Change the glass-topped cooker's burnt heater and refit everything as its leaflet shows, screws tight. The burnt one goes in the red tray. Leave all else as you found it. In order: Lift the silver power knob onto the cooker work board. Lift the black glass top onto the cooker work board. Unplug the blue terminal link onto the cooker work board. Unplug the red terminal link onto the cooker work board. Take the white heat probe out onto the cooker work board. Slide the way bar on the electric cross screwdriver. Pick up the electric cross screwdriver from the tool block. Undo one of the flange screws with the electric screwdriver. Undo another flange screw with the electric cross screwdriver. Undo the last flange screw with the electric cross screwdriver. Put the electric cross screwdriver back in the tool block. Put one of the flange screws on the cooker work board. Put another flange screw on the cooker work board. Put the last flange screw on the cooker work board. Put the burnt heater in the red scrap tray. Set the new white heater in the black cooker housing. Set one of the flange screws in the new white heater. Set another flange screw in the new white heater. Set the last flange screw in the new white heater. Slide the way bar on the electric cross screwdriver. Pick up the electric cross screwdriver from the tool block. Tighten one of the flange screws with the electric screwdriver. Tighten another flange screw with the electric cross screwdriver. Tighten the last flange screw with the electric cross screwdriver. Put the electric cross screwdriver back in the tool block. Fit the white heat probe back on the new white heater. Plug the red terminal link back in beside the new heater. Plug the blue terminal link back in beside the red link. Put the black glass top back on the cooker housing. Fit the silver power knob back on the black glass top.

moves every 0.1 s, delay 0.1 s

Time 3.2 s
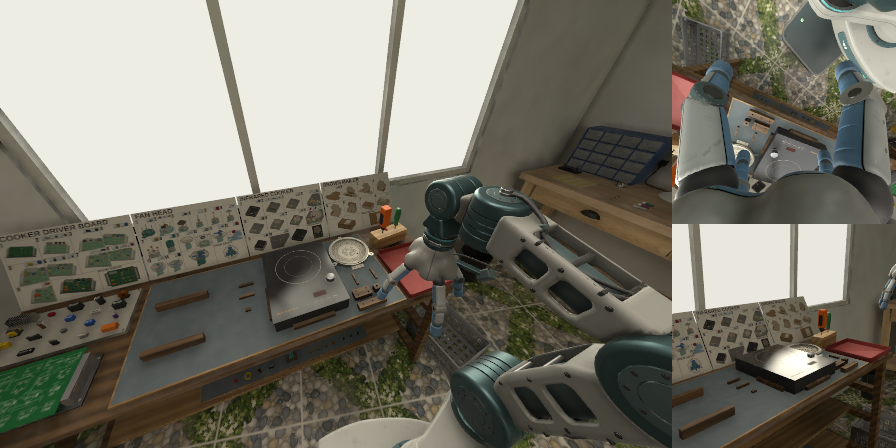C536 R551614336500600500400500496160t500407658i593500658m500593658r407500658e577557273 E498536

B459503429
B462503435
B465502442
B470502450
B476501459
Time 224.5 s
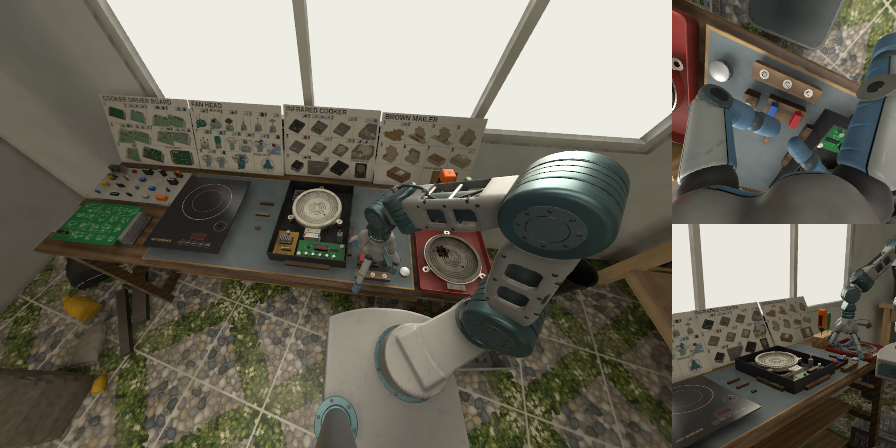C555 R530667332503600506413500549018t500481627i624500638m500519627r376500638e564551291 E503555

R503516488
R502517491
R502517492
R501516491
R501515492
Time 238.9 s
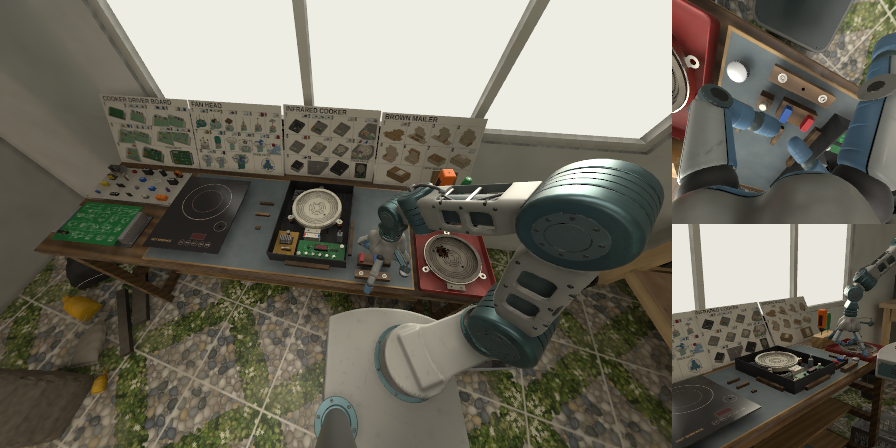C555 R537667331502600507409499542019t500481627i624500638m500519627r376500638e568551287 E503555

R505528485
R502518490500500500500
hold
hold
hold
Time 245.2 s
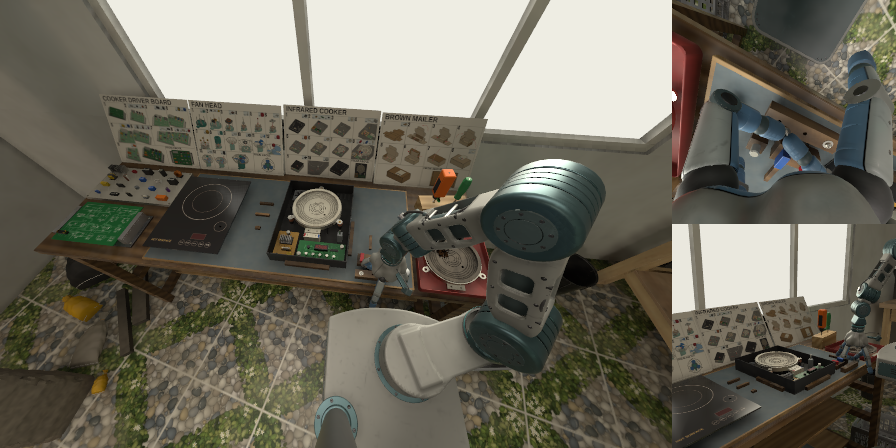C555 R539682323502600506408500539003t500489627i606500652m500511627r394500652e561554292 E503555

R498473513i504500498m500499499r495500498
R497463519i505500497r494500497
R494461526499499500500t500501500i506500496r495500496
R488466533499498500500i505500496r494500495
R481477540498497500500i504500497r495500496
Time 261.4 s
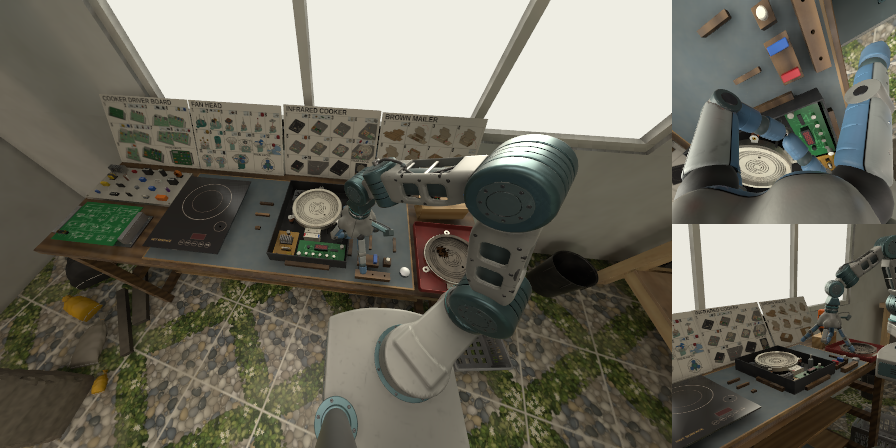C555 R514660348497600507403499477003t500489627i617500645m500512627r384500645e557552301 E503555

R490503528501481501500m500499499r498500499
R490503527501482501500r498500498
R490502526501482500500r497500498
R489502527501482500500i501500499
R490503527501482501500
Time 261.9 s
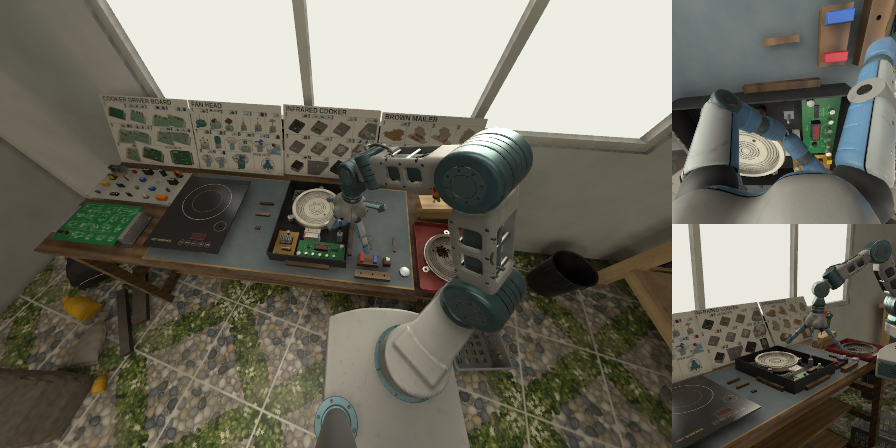C555 R508662362495600506417499445003t500489627i620500642m500512628r381500643e552557311 E503555

R491504527501482501500
R490506526501482500500
R491512522501485500500
R494522515501491500500
R498527508501495501500
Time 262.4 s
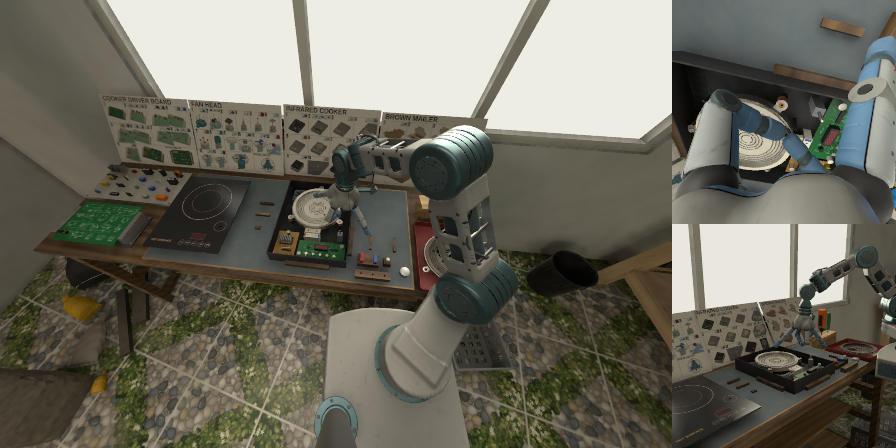C555 R503666375493600505437499422003t500489627i620500642m500512628r380500642e546562323 E503555

R499526503
R500518500
R500508499
hold
hold
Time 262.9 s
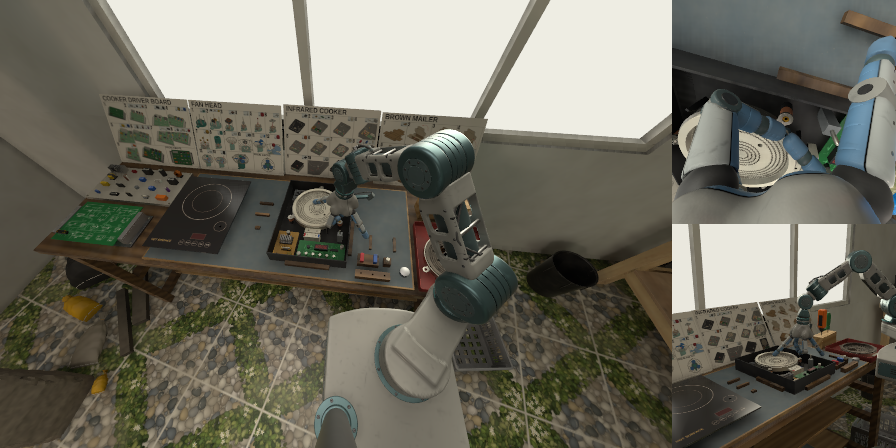C555 R503676376492600505440499420003t500489627i620500641m500512628r380500642e543567327 E503555

hold
R503504500
R505508500
R504508500
R500505500
R499503499
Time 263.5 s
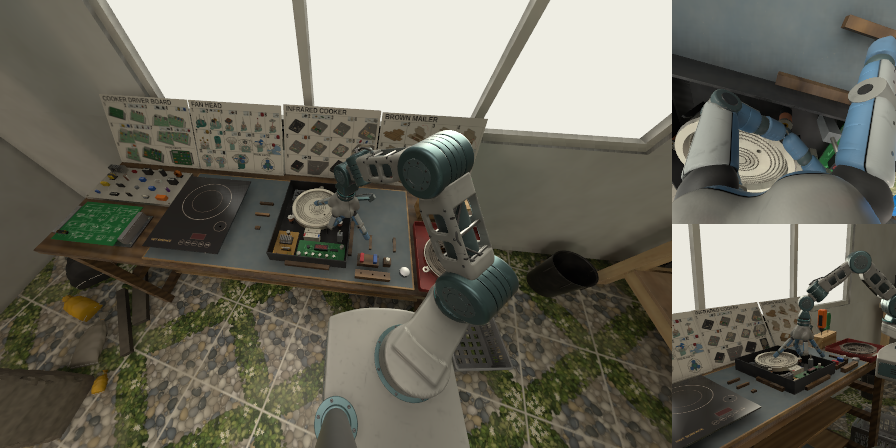C555 R504678376492600505439499420003t500489627i620500641m500512628r380500642e543568328 E503555

hold
R500500500
hold
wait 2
R500501499
R499502499
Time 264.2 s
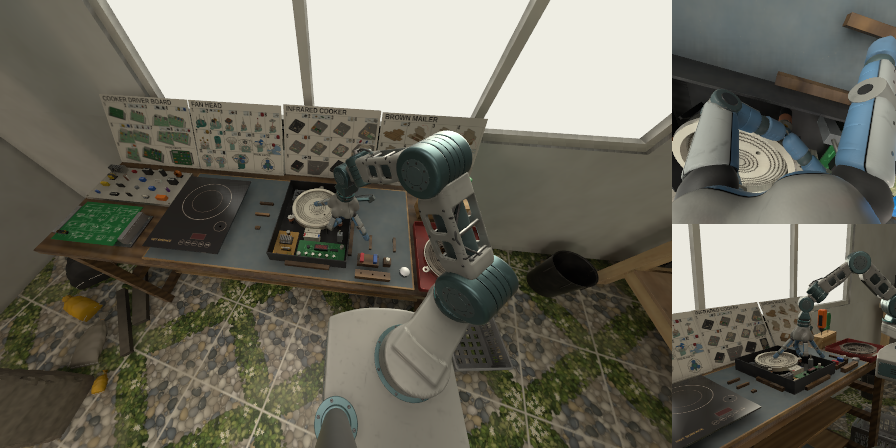C555 R504679376492600505439499420003t500489627i620500641m500512628r380500642e543568328 E503555

R498502500
R498502500
R499502500
R500502500
hold
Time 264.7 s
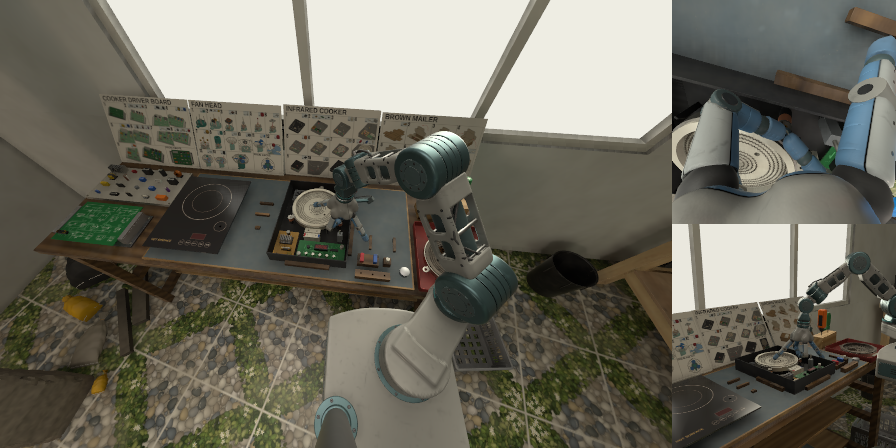C555 R503680376492600505439499420003t500489627i620500641m500512628r380500642e542569329 E503555

R501501500
Re502504499
hold
hold
R500500500
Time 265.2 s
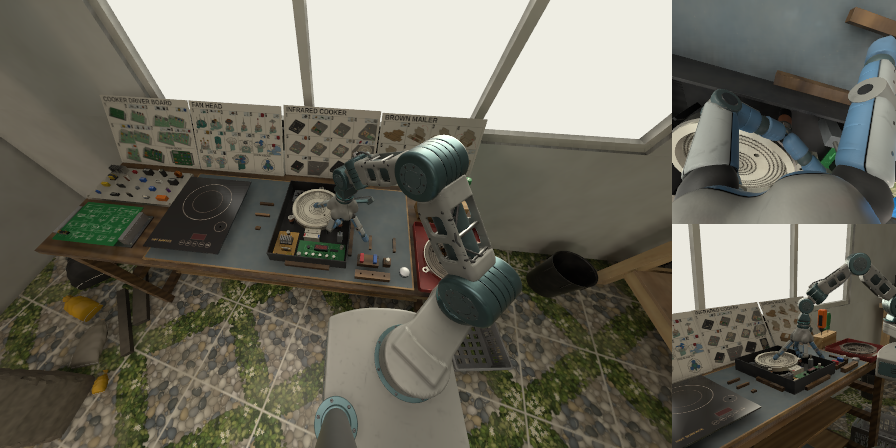C555 R503681376492600505440499420003t500489627i620500641m500512627r380500642e542570329 E503555

hold
hold
R500501500
hold
hold
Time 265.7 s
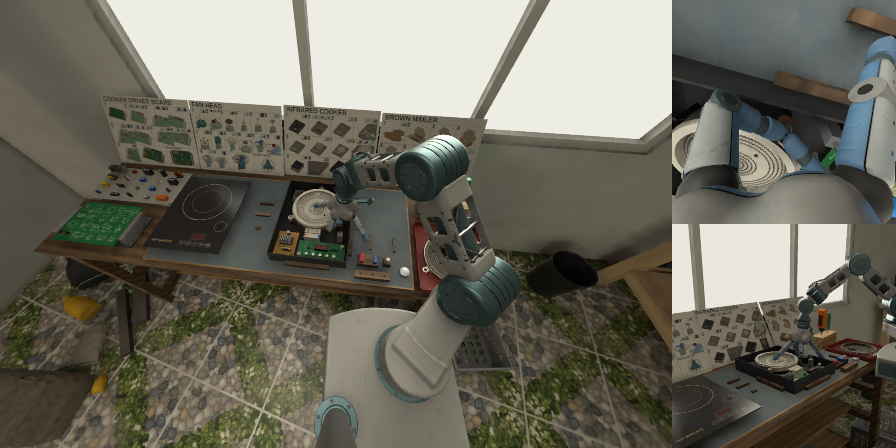C555 R503681376492600505439499420003t500489627i620500641m500512628r380500642e542570328 E503555

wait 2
Rt500499500m500500499r499500499
Rt500497501i502500498m500503500r497500498
Rt500493501i503500497m500506500r496500496
Rt500493500i503500497m500507500
Rt500495500
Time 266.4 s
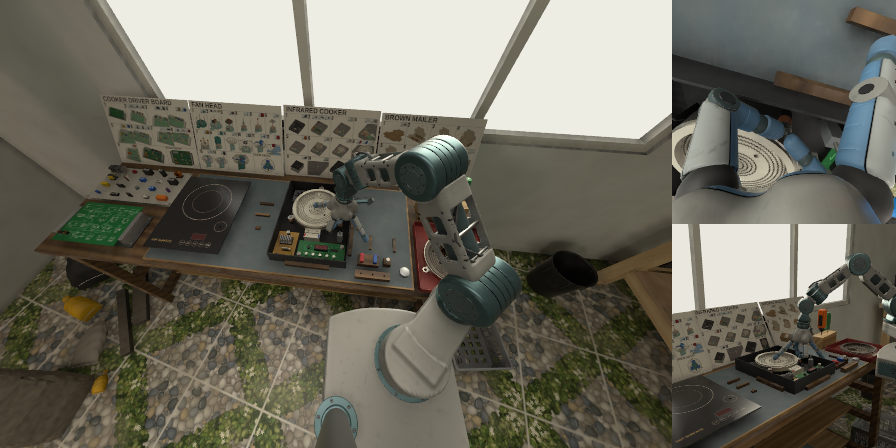C555 R503681376492600505439499420009t500486628i622500640m500514627r378500640e542570329 E503555

R500500500m500502500
R500497500
R500491500
R500481500
R500472500
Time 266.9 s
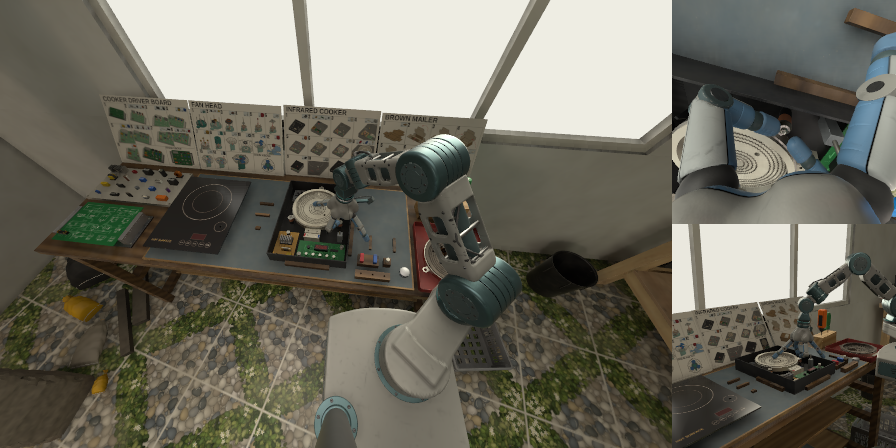C555 R503680376492600505439499420018t500481628i624500638m500519627r376500638e543569328 E503555

R503464497
R507456493
R514455485
R522462476
R525473474
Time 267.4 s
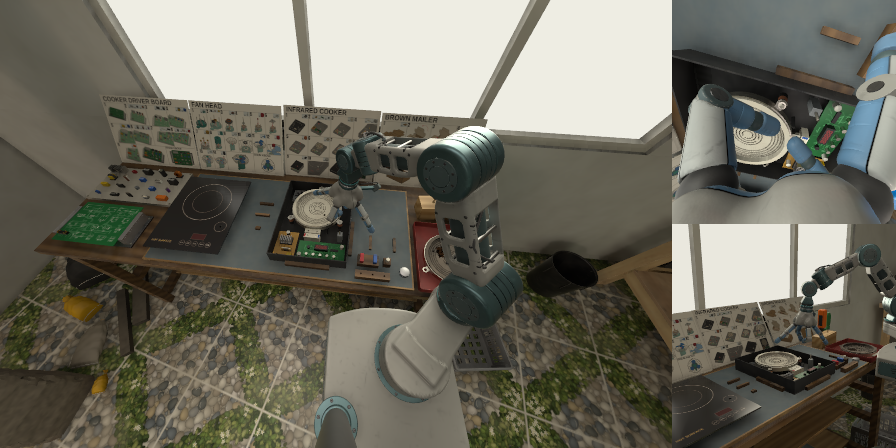C555 R506660373491599506439499420018t500481628i624500638m500519627r376500638e550560319 E503555

R521483479
R513491486
hold
R502499499
hold
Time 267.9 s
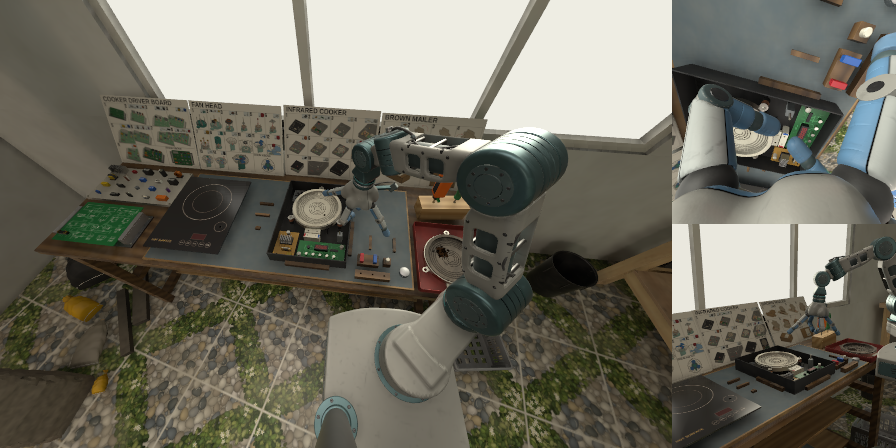C555 R515651364492599506440499420018t500481628i624500638m500519627r376500638e558554308 E503555

hold
Rm500500501
Rt500493511i496500503m500507511r504500503
Rt500472526i487500510m500529527r513500510
Rt500447531i477500516m500557531r523500516
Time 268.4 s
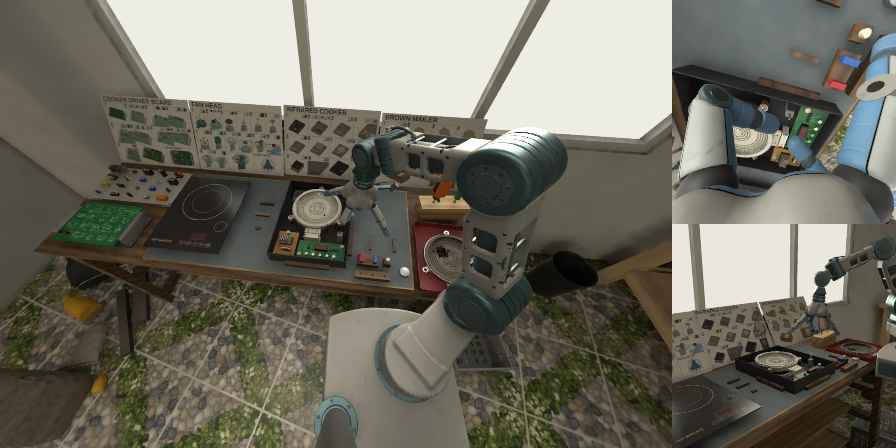C555 R515651364492600505439499420026t500477634i622500640m500522633r378500640e558554308 E503555

Rt500439518i475500516m500566519r525500515
Rt500453504i481500511r519500511
Rt500476497i489500505m500526497r511500505
hold
hold
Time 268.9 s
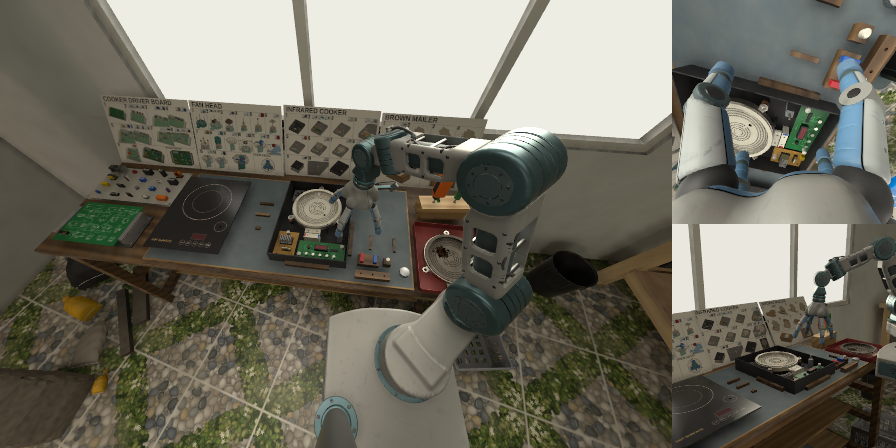C555 R515651364492600505439499420160t500408658i594500657m500591658r406500657e558554308 E503555

R509500498501504500500t500505499i494500500m500495499r506500500
R518501497502507501500t500512500i488500500m500489500r512500500
R524501496503509502500t500511500i488500500m500489500r512500500
R525501495504510502500t500511500i489500500m500489500r511500500
R525501495504510502500t500511500i489500500m500489500r511500500
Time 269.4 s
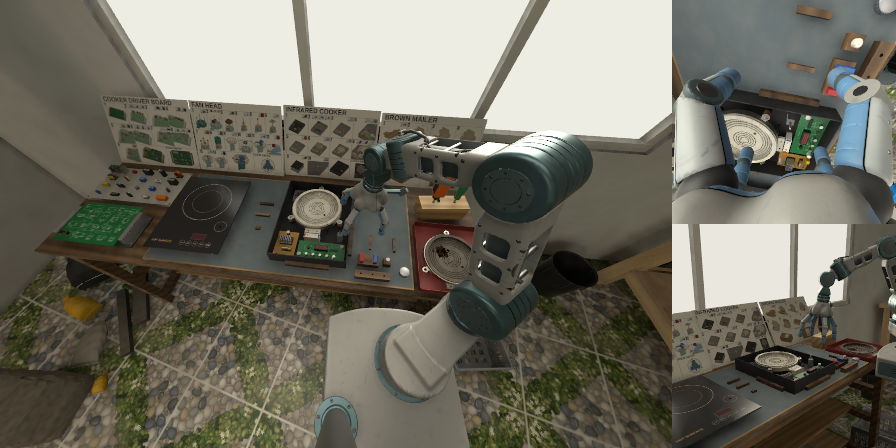C555 R523652363491599510431501427144t500419658i582500658m500582658r418500658e562553304 E503555

R526501495503510502500t500511500i489500500m500490500r511500500
R526501496503510501500t500511500i489500500m500490500r511500500
R526501496503510501500t500511500i489500500m500490500r510500500
R525501496503510502500t500511500i489500500m500490500r511500500
R526501496504510502500t500511500i489500500m500490500r511500500
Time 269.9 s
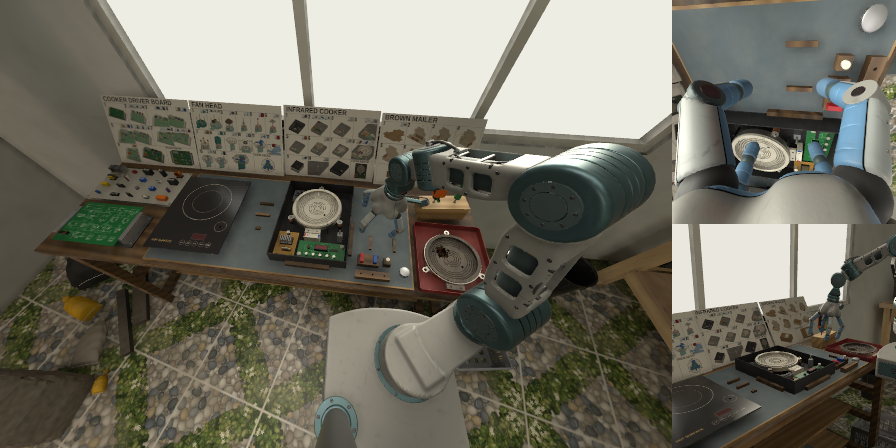C555 R536652361490598518419502441111t500436658i566500658m500567658r434500658e570550295 E503555

R526501496504510501500t500511500i489500500m500489500r511500500
R525501495503510501500t500512500i489500500m500489500r511500500
R525501496503510502500t500512500i488500500m500489500r512500500
R526501496504510502500t500506499i488500499m500488499r512500499
R526501495504510501500t500506499i494500499m500489499r506500499
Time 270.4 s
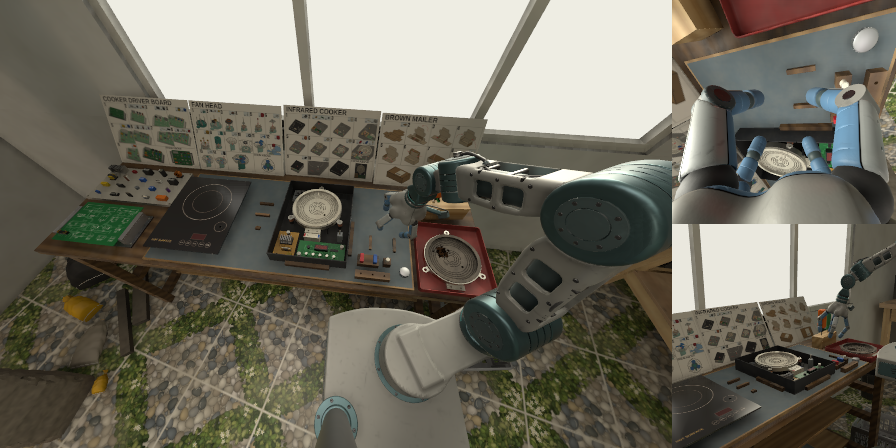C555 R550653359491596526409503458078t500454658i550500658m500551658r450500658e576549287 E503555

R526501495503510501500t500504500i494500500m500494500r506500500
R525501496503510502500t500500501i499500500m500499500r501500500
R525502496504511502500t500505499i490500498m500491498r510500498
R526502496504510502500t500501500i499500500m500499500r501500500
R526501497504510501500t500507498i491500498m500491498r509500498
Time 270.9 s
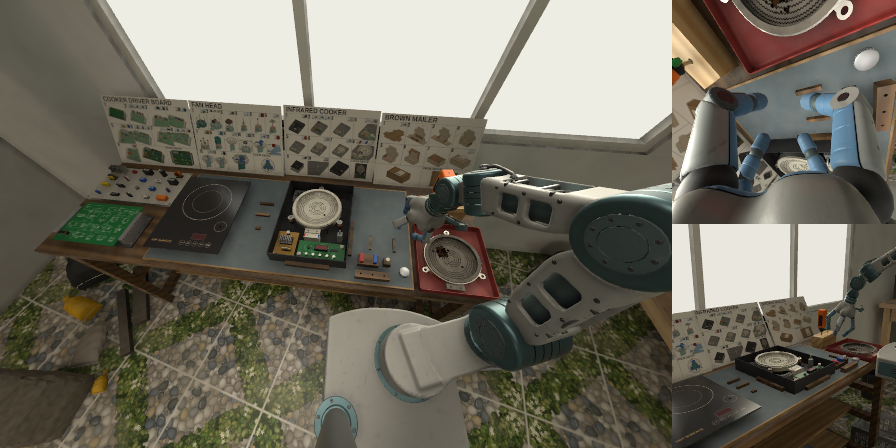C555 R564654357494594534403502476062t500459657i540500657m500541657r459500657e580548279 E503555

R527502498504510501500t500499501i502500501m500502501r498500501
R528504500504510502500e506503492
R529507503504509502500t500497501
R529509506505507501500
R527511510506506501500
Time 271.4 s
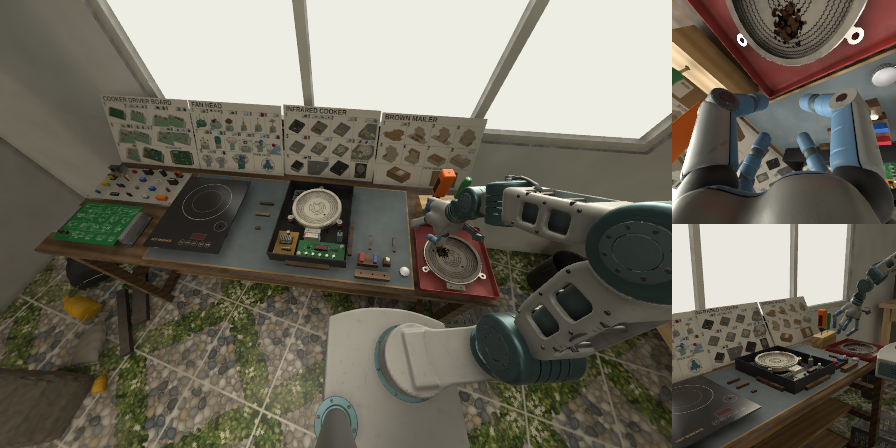C555 R580656358497590543400500494063t500459658i541500657m500541658r459500657e583549276 E503555

R525512512506505501500
R524513515506503500500
R521514517506502500500
R520516518506501500500
R519515518506500500500
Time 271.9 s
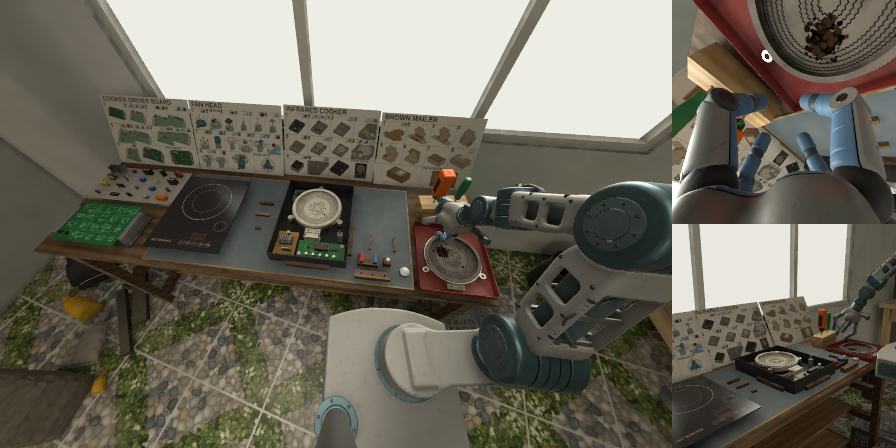C555 R592663366499585552400499499063t500459658i541500657m500541658r459500658e587553286 E503555

R518514517506500500500
R515511515505500500500
R508507508
hold
R500500500
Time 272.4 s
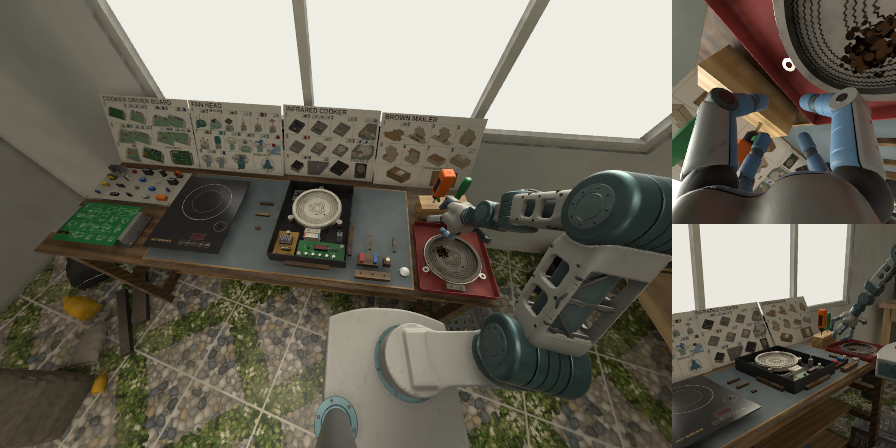C555 R598668372498582557400499499063t500459658i541500657m500541658r459500658e592557292 E503555

hold
hold
R500500508
R500501515
R500501516500499500500
R500501512
